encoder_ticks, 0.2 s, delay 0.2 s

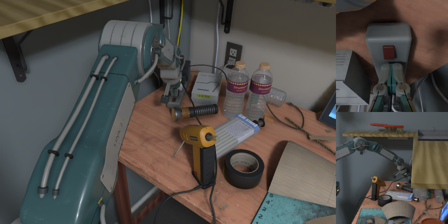R joints -34 62 61 -2 32 1, 640 409 48, 35 21 -91, -55 83 -2, 0. Base. Camera 12 -219 617, 55 58 -59, 72 -69 0
1666,2752,2745,2027,2417,2061,0,0,0,2048

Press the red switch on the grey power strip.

1668,2723,2782,2029,2408,2058,0,0,0,2048
